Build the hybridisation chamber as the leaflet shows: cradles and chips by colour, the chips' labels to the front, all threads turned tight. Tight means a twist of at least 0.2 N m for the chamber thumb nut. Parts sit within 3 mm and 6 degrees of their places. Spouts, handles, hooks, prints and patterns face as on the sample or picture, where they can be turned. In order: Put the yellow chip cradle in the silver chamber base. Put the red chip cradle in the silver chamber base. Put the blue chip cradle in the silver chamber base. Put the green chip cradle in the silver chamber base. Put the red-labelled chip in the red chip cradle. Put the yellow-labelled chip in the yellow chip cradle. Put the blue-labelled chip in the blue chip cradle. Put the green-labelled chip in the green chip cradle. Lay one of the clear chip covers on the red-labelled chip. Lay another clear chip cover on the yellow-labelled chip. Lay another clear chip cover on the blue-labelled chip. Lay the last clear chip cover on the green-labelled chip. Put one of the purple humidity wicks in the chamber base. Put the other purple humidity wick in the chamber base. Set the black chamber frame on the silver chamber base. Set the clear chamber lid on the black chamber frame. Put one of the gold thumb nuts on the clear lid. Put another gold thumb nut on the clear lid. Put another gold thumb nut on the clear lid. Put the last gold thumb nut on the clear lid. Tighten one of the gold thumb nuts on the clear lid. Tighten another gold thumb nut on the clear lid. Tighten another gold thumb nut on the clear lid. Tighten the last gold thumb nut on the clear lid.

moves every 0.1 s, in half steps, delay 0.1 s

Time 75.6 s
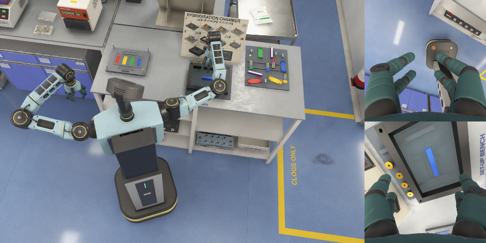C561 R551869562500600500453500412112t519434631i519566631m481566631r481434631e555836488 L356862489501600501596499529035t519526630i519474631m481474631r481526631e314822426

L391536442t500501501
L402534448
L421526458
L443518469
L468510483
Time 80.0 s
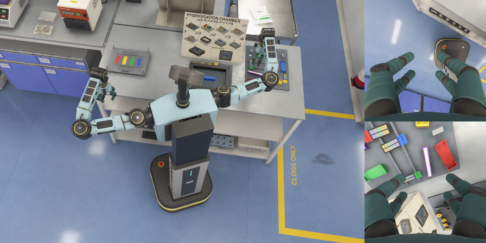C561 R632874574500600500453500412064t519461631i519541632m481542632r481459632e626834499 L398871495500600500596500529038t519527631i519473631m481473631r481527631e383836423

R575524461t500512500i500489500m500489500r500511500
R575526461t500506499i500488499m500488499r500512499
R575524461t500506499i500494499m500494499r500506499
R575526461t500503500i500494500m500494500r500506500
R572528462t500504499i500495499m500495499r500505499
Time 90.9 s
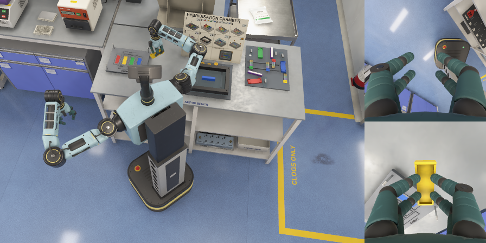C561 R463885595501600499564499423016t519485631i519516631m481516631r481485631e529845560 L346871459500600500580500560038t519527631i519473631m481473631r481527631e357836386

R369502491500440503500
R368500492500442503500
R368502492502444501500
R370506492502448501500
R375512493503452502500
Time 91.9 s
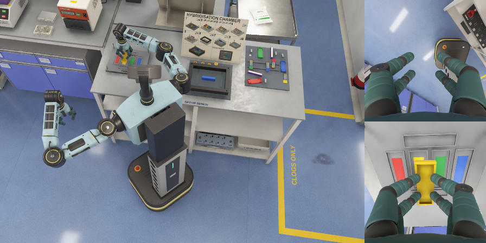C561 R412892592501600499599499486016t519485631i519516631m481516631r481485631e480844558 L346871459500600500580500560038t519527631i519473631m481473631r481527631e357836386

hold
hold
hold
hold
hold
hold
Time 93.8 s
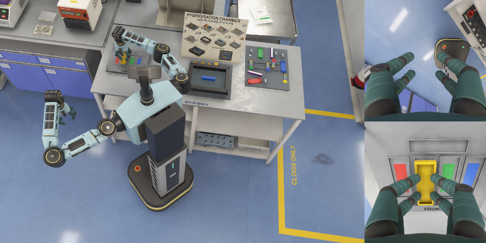C561 R410898595501600503599499487016t519485631i519516631m481516631r481485631e477845556 L346871459500600500580500560038t519527631i519473631m481473631r481527631e357836386

R503512500
R504510498
R502508497
R504506495
R502504497497500500500
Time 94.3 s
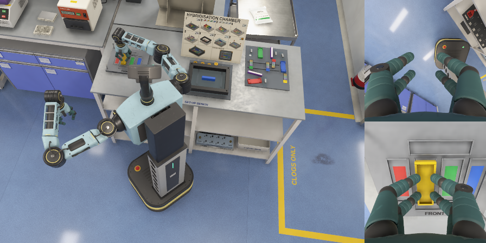C561 R410900595501600505599500487016t519485631i519516631m481516631r481485631e477846556 L346871459500600500580500560038t519527631i519473631m481473631r481527631e357836386

R504504498494500501500
R503504500493500502500
R503504502493500502500
hold
hold
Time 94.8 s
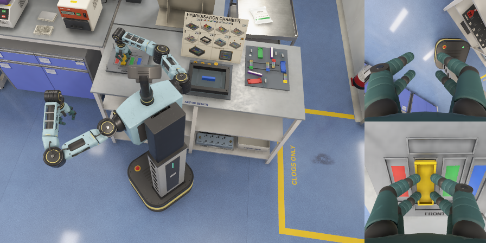C561 R410901595500600501599500487016t519485631i519516631m481516631r481485631e476847556 L346871459500600500580500560038t519527631i519473631m481473631r481527631e357836386

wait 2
Rt500504498i500492497m500492497r500507497
Rt500500499i500497498m500497498r500502498
Rt500496500i500503500m500503500r500496500
Rt500494500i500505500m500505500r500494500
Ri500506501m500506501
R504498498i500504500m500504500
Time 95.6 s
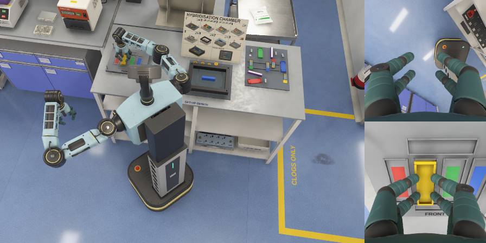C561 R410901595500600500599500487020t519481631i519518631m481518631r481482631e476847556 L346871459500600500580500560038t519527631i519473631m481473631r481527631e357836386

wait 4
R503498500
hold
hold
hold
R504482498t500499500i500501500m500501500r500499500
R504462498500502500500
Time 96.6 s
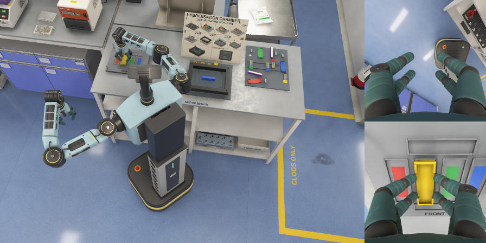C561 R410901595500600500599500487027t519478631i519522631m481522631r481478631e476846556 L346871459500600500580500560038t519527631i519473631m481473631r481527631e357836386

R515436497500504500500
R531420496500506500500
R568428494500510500500
R603450490500514500500
R630474488498518499500
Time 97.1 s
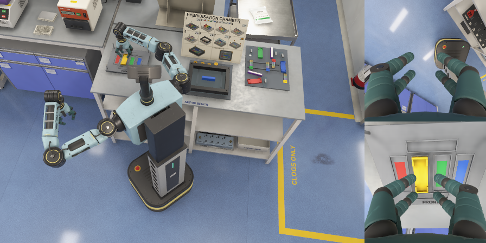C561 R414889594500600501599500484029t519477631i519523631m481522631r481477631e482843559 L346871459500600500580500560038t519527631i519473631m481473631r481527631e357836386

R641490487498520499500
R642496485497520500500
R642500482498520499500
R642500482497522498500
R642500485497522498500
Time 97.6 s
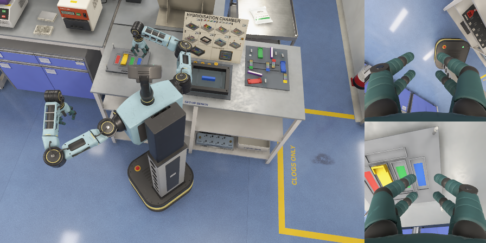C561 R442886592499600501595501470029t519477631i519523631m481523631r481477631e512846564 L346871459500600500580500560038t519527631i519473631m481473631r481527631e357836386

R642500485498524499500
R642500485498524499500
R642500485498526499500
R641500484498526499500
R641500484498526499500
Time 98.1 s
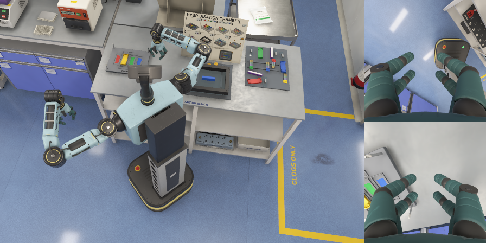C561 R471886589499600501589501454029t519477631i519523631m481523631r481477631e540843556 L346871459500600500580500560038t519527631i519473631m481473631r481527631e357836386

R641500484498526499500
R641498484498526499500
R641498484498528499500
R641498484498528499500
R641498484498528499500
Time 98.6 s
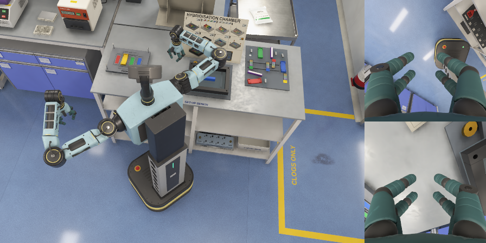C561 R501886586499600501578501438029t519477631i519523631m481523631r481477631e562833538 L346871459500600500580500560038t519527631i519473631m481473631r481527631e357836386

R639498483498528499500e545460408
R637498481498528499500
R637498481500528500500
R637500481501526498500
R639498480501526498500
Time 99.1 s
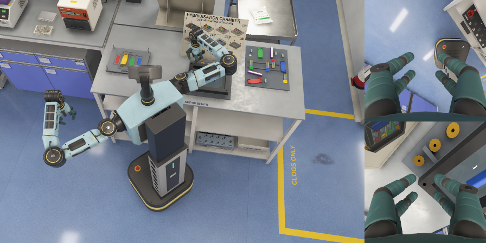C561 R531886583499600500564500423029t519477631i519523631m481523631r481477631e571823518 L346871459500600500580500560038t519527631i519473631m481473631r481527631e357836386

R639498480500526497500
R637498479498526499500e508488443
R638498477498526499500e506496452
R637500476500526500500
R638500474501526498500
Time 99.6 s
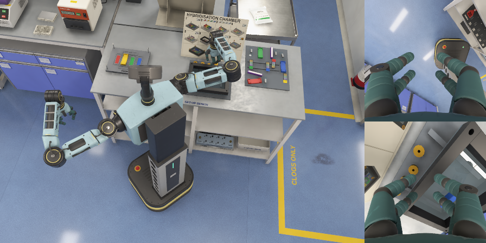C561 R560886579499600500548500412029t519477631i519523631m481523631r481477631e574820505 L346871459500600500580500560038t519527631i519473631m481473631r481527631e357836386

R636500473500524497500
R636498470500524497500
R634498469500522497500
R632498465500522497500e504514495
R630500458500520497500
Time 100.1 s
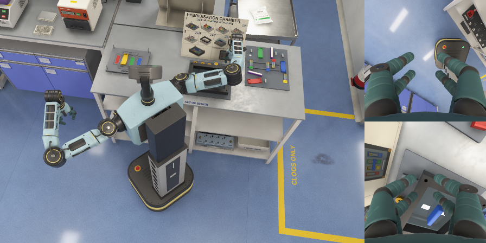C561 R590886574499600500531500405029t519477631i519523631m481523631r481477631e574819500 L346871459500600500580500560038t519527631i519473631m481473631r481527631e357836386

R629500452501520498500
R627502446501518498500
R622506445500518497500
R607522448500516497500
R587538458500514497500
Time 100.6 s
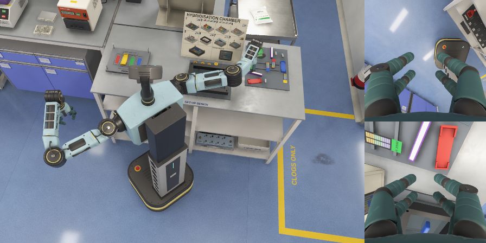C561 R617886564499600500517501401029t519477631i519523631m481523631r481477631e575823501 L347871459500600500580500560038t519527631i519473631m481473631r481527631e357836386

R556546472
R530544487
R510530497
hold
hold
